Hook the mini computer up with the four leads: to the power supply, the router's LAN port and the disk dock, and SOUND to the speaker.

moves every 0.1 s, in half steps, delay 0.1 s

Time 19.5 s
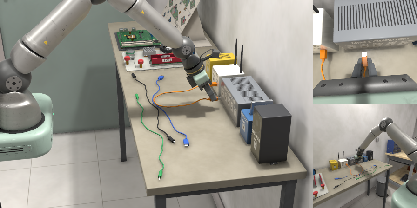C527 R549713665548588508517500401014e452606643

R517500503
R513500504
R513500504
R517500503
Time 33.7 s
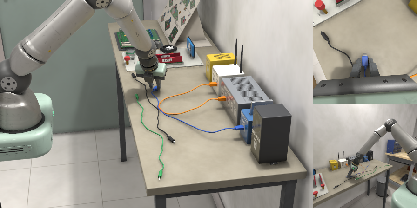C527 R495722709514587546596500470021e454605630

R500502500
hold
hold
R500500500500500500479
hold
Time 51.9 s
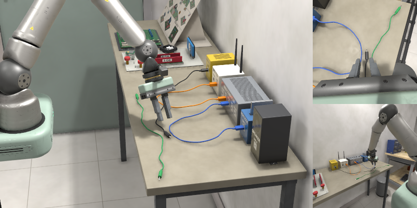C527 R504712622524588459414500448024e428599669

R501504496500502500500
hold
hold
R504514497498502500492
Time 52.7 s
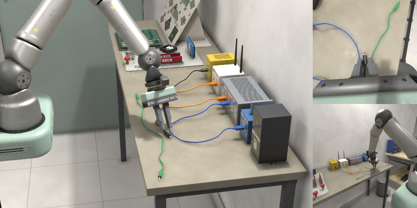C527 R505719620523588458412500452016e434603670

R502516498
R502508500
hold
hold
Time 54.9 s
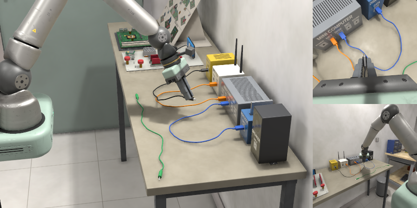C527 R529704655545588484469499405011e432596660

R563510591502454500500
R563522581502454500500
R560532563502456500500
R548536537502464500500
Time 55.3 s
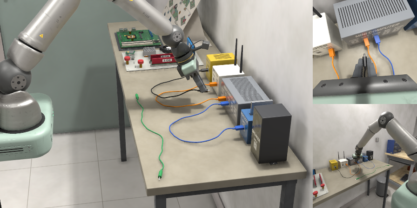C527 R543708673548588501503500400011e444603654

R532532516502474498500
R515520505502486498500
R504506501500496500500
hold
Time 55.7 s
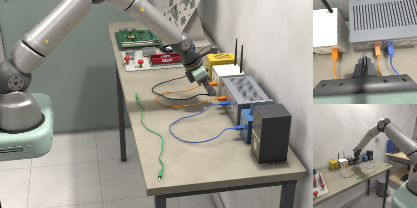C527 R547713675548588508516500401011e450606650

hold
hold
hold
R508502498
R516504499
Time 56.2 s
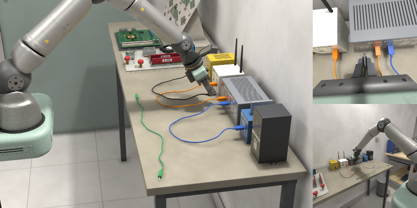C527 R548713675548588507516500401011e450607650

R518504500
R516502501
R513500504
R511500502
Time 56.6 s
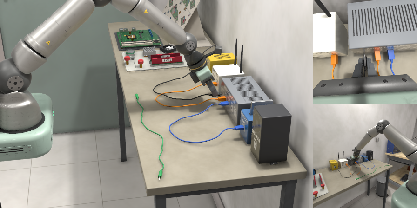C527 R551713675547588507516500401011e453609650

R515500503
R521500502
R523500503
R523500503
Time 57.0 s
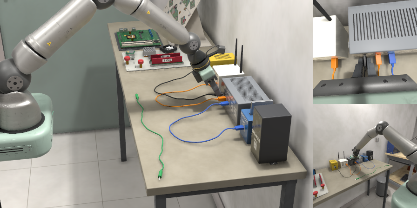C527 R554713676546588507516500401011e455611650

R519500502502500498500
hold
hold
R508502500
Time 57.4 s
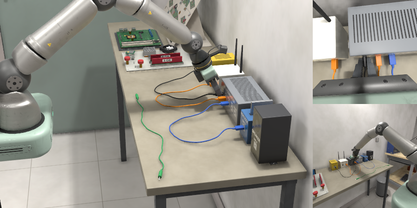C527 R554713676545589507516500401011e455612649

R498502498
hold
hold
R498500498500500502513
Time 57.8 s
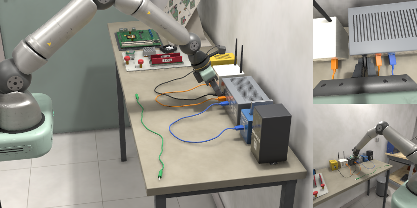C527 R554713676548588508516500401011e454611650

hold
hold
hold
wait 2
R485484495500506498500
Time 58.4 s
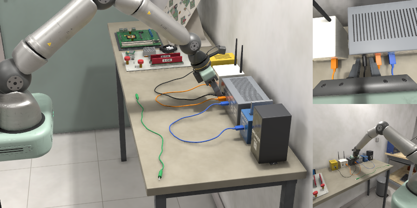C527 R554713675547588508516501401024e454611649

R469470486500514498500
R456464464500526500500
R452472436500538502500
R450482416500544500500
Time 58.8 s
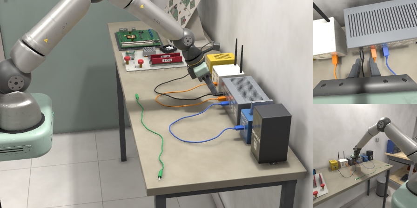C527 R546707669548588501501501400024e445602653

R454494405498544500500
R458502402498544500500
R459504400500544500500
R459502400500544500500
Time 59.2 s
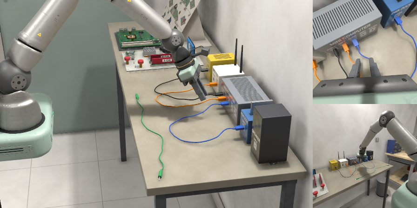C527 R536706648546588485467501406024e438598656

R459504400498544500500
R457506400498544500500
R457504400500544500500
R457504400500546500500
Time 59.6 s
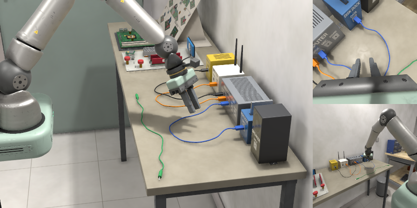C527 R527707626538588470437501422024e436598657

R456504403498544500500
R456504403498544500500
R457502400500544500500
R456504403500544502500
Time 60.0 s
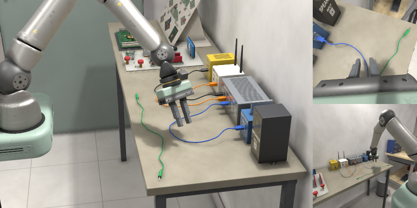C527 R517708604526587459415501448024e439599657

R456504403498544500500
R456506405498544500500
R456506405500544500500
R459510410500544500500
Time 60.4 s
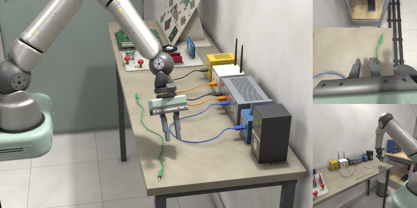C527 R507709582510587452402500480024e445602652

R463516420500542500500
R476520442500534500500
R487520464500524500500
R493514485498514500500
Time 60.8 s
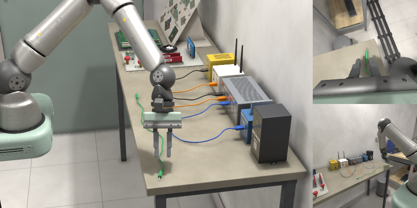C527 R500712566496588452400501509024e453608648

R499504496
hold
hold
R499514496
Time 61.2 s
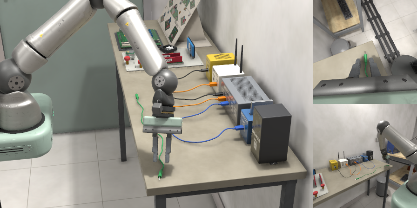C527 R500714565494587451401501513024e454610648

R496528493502500502500
R498532488
R498530490
R499524494
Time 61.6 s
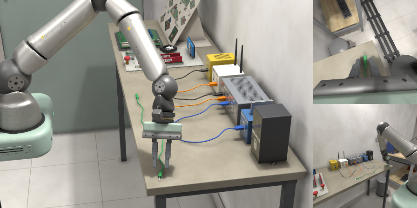C527 R500719563494588452401500513024e457613646

R499514496
R500506498
hold
hold
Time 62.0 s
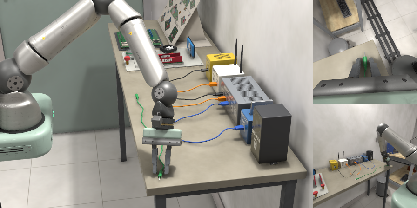C527 R499722563494588452401500513024e458614645

R500500500500500500476
hold
hold
hold
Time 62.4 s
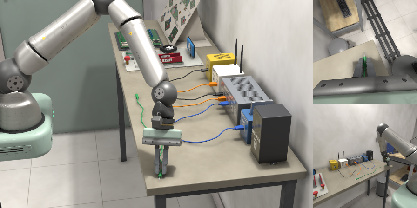C527 R499722563494588452401500513009e458614645

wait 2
R500484500500492500500
R506466501500482500500
R524452505500464500500
R543450512500446500500
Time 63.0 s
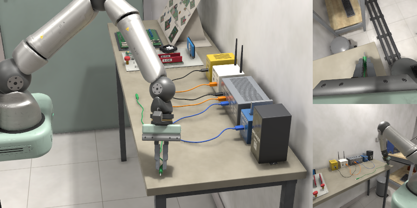C527 R502716563501588452400500497009e454607644

R559462519500440500500
R574476524500438500500
R583488528500438500500
R583494528502440498500
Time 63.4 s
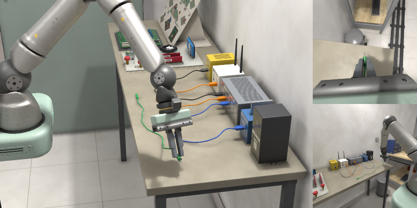C527 R517710568523588457412499452009e449600635

R581500528502440498500
R581502528500438500500
R582500530500438500500
R580500531502438500500
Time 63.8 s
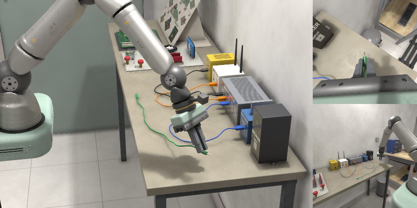C527 R536709575539588472444499417009e449599619

R580504531502438500500
R578506531502438500500
R573510528502438500500
R564512524502440500500
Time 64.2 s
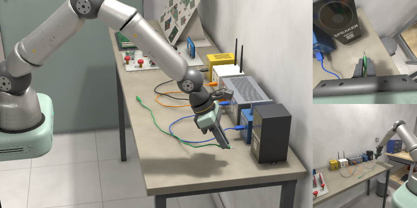C527 R553710582547588494489499401009e452606599

R548514517502452500500
R533514510502466498500
R515508505502482498500
R504504501
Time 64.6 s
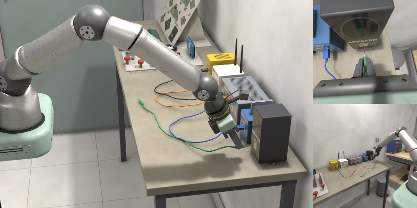C527 R561713584548587508516500401009e455615587

hold
hold
R509502502500500502500
R517500503
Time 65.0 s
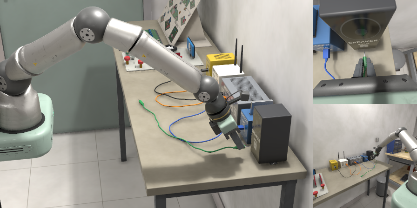C527 R561713584548587508516500401009e456616587

R517502503
R515500501
R513500504
R513500504
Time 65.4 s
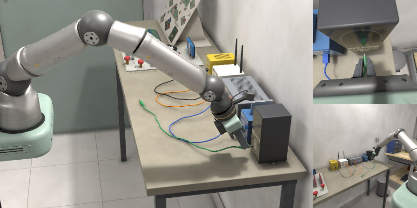C527 R565713585547588508516500401009e458619588

R517500503
R523500503
R526502505
R526502505
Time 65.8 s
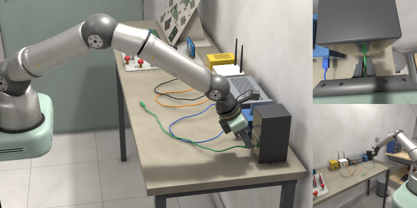C527 R569713585547588508516500401009e460622589

R519502504
R517500505499500496500
hold
hold
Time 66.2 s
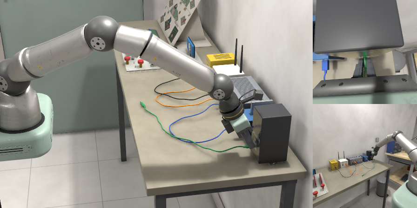C527 R569713585545589508516500401009e461623590

R507500503
R498502500
hold
hold
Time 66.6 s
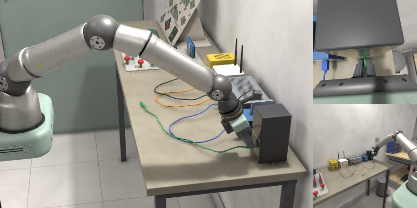C527 R569713585547588508516500401009e461622590

R498502500500500500513
hold
hold
hold
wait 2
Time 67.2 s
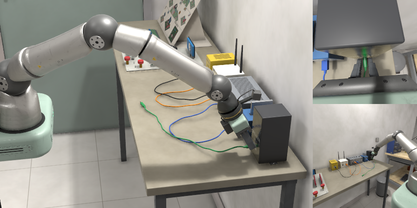C527 R569713586547588508516500401022e460622590

R500498500
hold
hold
hold
R485484499500494500500
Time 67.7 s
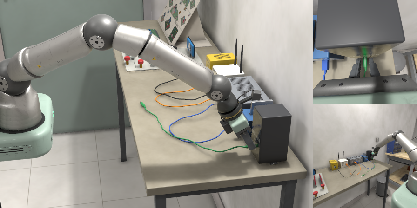C527 R569713586547588508516500401022e460622590

R466470503500486500500
R445466521500474500500e456460466
R433472544500462502500
R429482561500456502500
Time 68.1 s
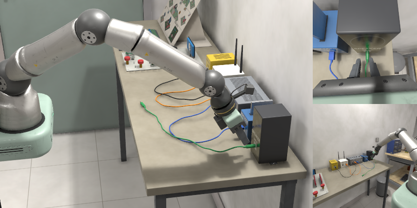C527 R560707589545588514531500405022e451613583

R429492573500456500500
R430500579502456500500
R429504582502456502500
R431504581500456502500
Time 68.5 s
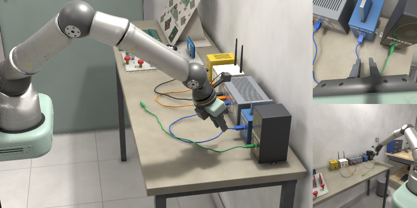C527 R544706605538588529561500420022e444608579

R431504581500456500500
R430504579500458500500
R428504580500456502500
R428504580500456502500
